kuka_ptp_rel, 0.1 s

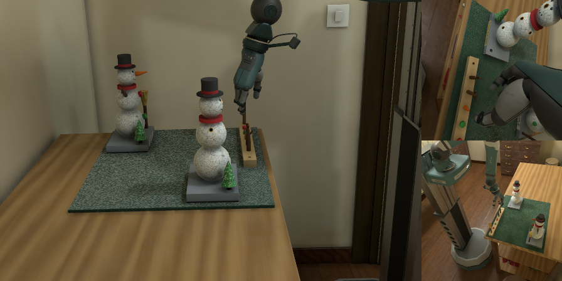R joints -12 57 130 -26 -48, 393 53 146, -4 -47 -88, 56 72 -41, 35, tips 16 12 124, 15 79 126, 6 44 75. Torso joints 941. Base. Camera 467 1360 517, 2 -94 -34, -100 -1 -3

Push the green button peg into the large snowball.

PTP_REL {A1 2.23, A2 2.14, A3 1.10, A4 -6.60, A5 4.00}
GRIP(19.9)
SET_thumb({thumb_x 0.0, thumb_y 1.9, thumb_z 0.1})
SET_index({index_x 0.0, index_y -4.7, index_z -0.1})
